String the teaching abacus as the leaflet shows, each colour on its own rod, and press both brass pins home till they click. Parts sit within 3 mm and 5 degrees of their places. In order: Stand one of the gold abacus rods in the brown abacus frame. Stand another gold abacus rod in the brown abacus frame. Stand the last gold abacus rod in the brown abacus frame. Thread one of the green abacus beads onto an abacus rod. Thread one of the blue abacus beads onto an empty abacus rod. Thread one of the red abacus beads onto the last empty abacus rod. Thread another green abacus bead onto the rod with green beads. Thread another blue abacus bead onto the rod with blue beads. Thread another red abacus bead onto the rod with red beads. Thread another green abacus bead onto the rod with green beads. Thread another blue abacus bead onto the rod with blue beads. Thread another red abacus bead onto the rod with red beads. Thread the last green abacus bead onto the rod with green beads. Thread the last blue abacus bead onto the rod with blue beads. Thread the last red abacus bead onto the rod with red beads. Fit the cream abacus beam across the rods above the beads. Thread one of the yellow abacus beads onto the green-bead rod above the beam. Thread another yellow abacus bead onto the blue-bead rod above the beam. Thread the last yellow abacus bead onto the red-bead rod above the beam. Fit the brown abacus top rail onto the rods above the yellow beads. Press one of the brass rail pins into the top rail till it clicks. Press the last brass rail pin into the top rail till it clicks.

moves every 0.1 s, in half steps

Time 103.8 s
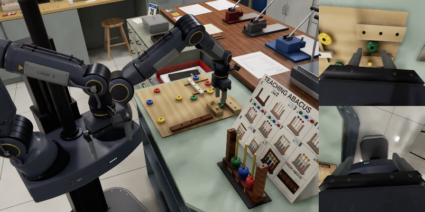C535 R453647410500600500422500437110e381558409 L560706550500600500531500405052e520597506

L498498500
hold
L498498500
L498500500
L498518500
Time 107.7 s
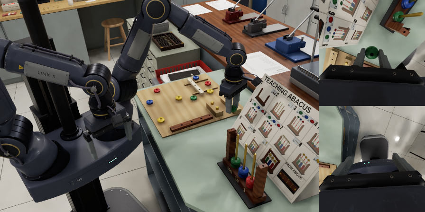C535 R453647410500600500422500437110e381558409 L557670476500600501424500435035e493568488

L493482406500536500500
L493484404498536500500
L492486399498536500500
L492492401500534500500e507510457
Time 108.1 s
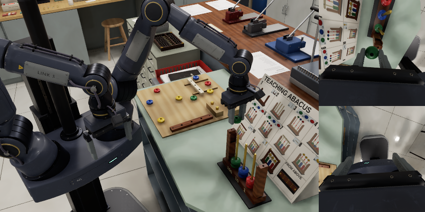C535 R453647410500600500422500437110e381558409 L556667455500600500409500458035e494568482

L493500416500528500500
L493508442498518500500
L496514473498508500500
L495510491
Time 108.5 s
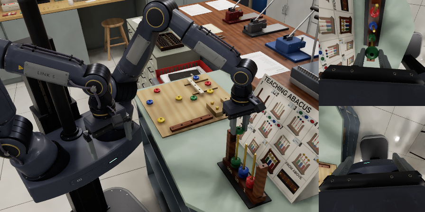C535 R453647410500600500422500437110e381558409 L556669444500600500405500469035e496571476

L496502497
L498498500
hold
L498500502
L498510502
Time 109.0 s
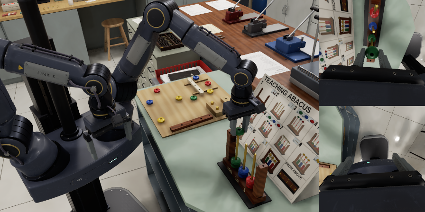C535 R453647410500600500422500437110e381558409 L556670444500600500405500469035e496571475

L498524502
L498536502
L496546501
L498562502
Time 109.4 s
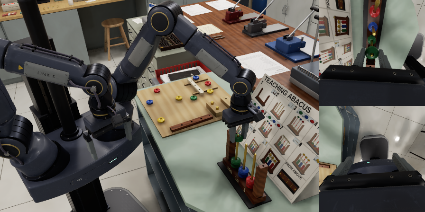C535 R453647410500600500422500437110e381558409 L556679444500600500405500469035e499573473

L498574500
L498566500
L498546502500500498517
L498524502
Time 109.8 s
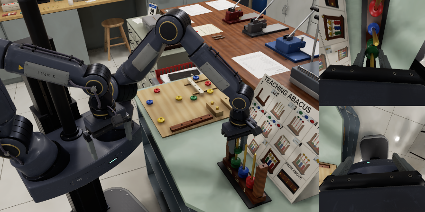C535 R453647410500600500422500437110e381558409 L556692444500600500405500469035e505579469

hold
hold
hold
hold
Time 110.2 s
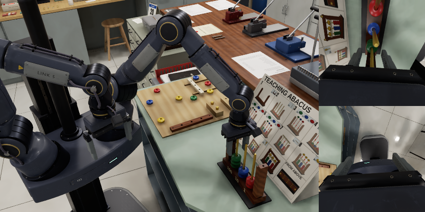C535 R453647410500600500422500437110e381558409 L556693444500600500405500469052e505579469

hold
hold
L498474500
L498448502
L498422502500498500500
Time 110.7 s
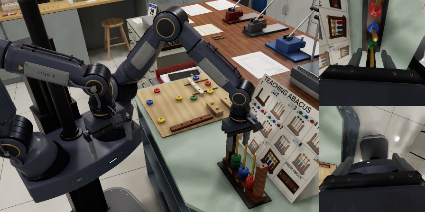C535 R453647410500600500422500437110e381558409 L556685444500600500405500469052e503577470

L497406506500496500500
L493410521500492500500
L489432545500488500500
L482466570500484502500
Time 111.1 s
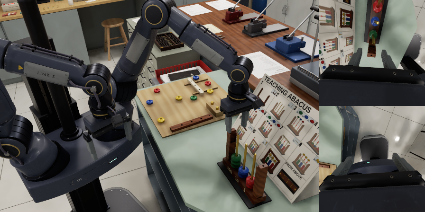C535 R453647410500600500422500437110e381558409 L554668451501600500407500462052e495569479

L477494591500482502500
L469514600502480500500
L465526600502480500500
L464534595500478500500
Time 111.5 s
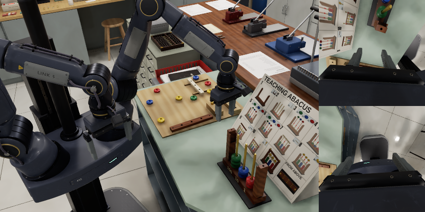C535 R453647410500600500422500437110e381558409 L548673472500600500414500448052e489566489

L460536595500478500500
L456538594500478500500
L454538596500476500500
L453538592500476498500
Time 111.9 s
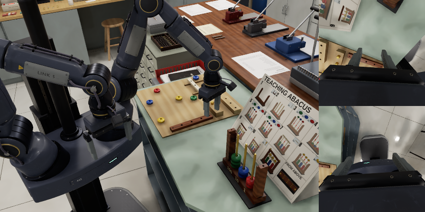C535 R453647410500600500422500437110e381558409 L539682493500600499425500434052e487565495

L451538589502476498500
L449536589502476500500
L445536588500476500500
L443532586500476500500
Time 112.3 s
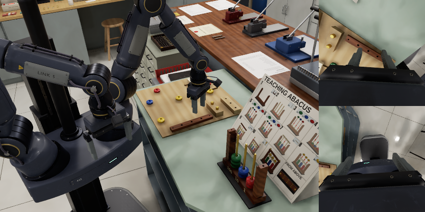C535 R453647410500600500422500437110e381558409 L527690512500600500438500421052e487565499

L439532587502476500500
L437530587502476500500
L433528586500474500500
L432526582500476500500
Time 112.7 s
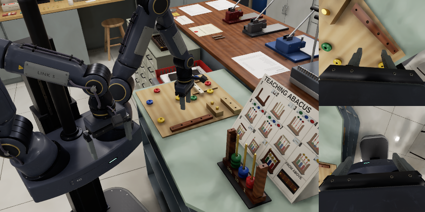C535 R453647410500600500422500437110e381558409 L514697531500600500455500411052e490568504

L428524583500476500500
L428520579502478500500
L422520581502478500500
L419516576500478500500e513524547
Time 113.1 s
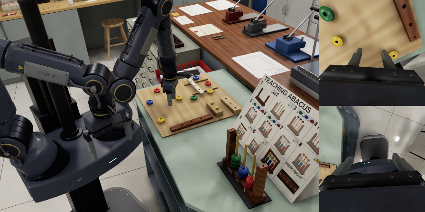C535 R453647410500600500422500437110e381558409 L498702548500600500470500404052e492572513

L417512576500478500500
L415508573500480500500
L414506567500482500500
L419502560502482500500
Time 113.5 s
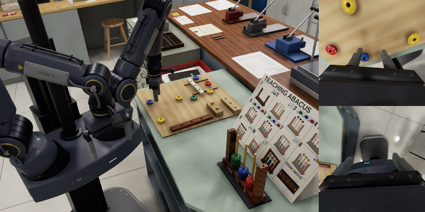C535 R453647410500600500422500437110e381558409 L482704562500600499483500401052e493577525

L427504551502484500500
L448510534500490500500
L473514516
L489508504
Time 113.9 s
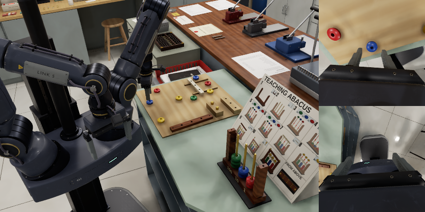C535 R453647411500600500422500437110e381558409 L470706570500600499491500400052e491582533

hold
hold
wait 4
L500500500
hold
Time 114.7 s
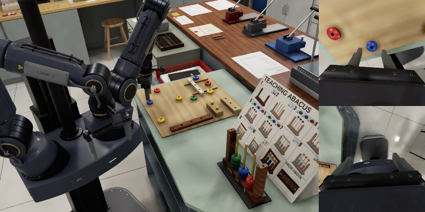C535 R453647410500600500422500437110e381558409 L470706570500600500491500400052e491582533

hold
hold
L498520498500498500500
L498540498
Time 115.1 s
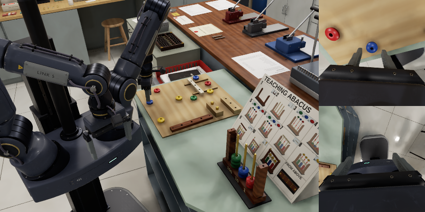C535 R453647410500600500422500437110e381558409 L470708570500600500492500400052e491583534

L500544498
L500534500502500500460
L498522500502500500460
L498510500500500500460
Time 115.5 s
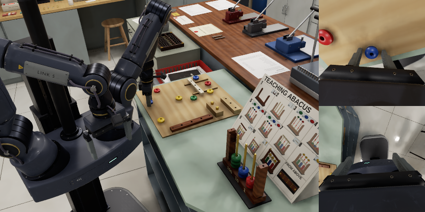C535 R453647410500600500422500437110e381558409 L471716570500600500492500400052e492588540

hold
hold
L498498498500500500460
hold
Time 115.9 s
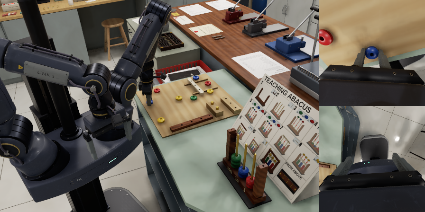C535 R453647410500600500422500437110e381558409 L471716570500600500492500400034e492589540

L498498500
hold
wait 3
L500482498500502500500
L507466495
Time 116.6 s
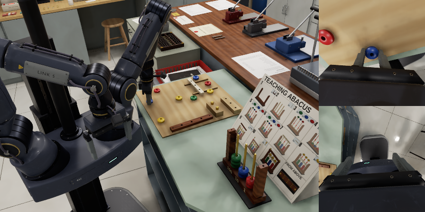C535 R453647411500600500422500437110e381558409 L471714570500600500491500400034e492588539

L531460487500506500500
L555464473500510500500
L573468461500514500500
L583470453500516500500
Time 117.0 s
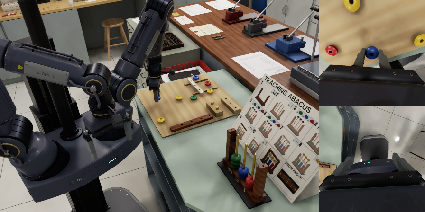C535 R453647410500600500422500437110e381558409 L484706563500600500483500401034e494581528

L588472445500518498500
L587474439500518498500
L583474437498518500500
L579474436498520500500
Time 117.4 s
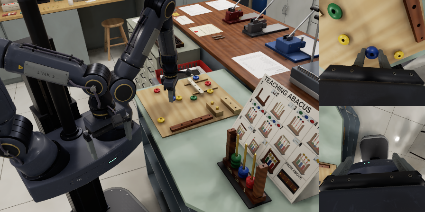C535 R453647410500600500422500437110e381558409 L503701550500600500470500405034e495574515

L576474433500520500500
L576472429500520500500
L571470426500520500500
L569470424498520498500
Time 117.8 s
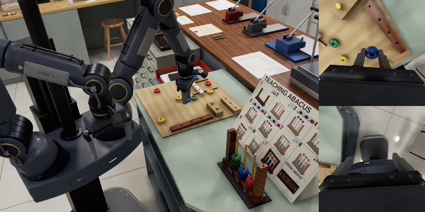C535 R453647410500600500422500437110e381558409 L519695535499600500455500411034e493570505

L565468422498522498500
L562468421500522500500
L558468418500520500500
L556466416498520500500
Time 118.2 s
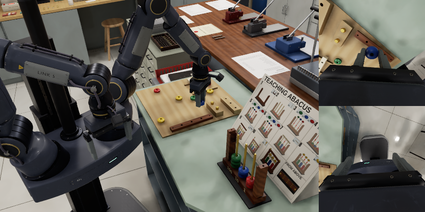C535 R453647410500600500422500437110e381558409 L534688517500600500441500419034e490567500

L552464415498522500500e496494475
L548464415500522500500
L545464410500522500500
L541464409498522500500
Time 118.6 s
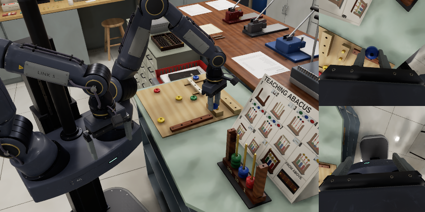C535 R453647410500600500422500437110e381558409 L544680498499600500429500430034e490566494

L537464411498520500500
L536464406500520498500
L531464408500520498500
L530462406498522500500
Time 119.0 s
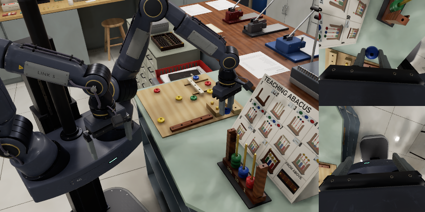C535 R453647410500600500422500437110e381558409 L553673478500600500418500442034e491566489

L526464403498520500500
L522466402500520500500
L518466402500520500500
L514470401500518500500
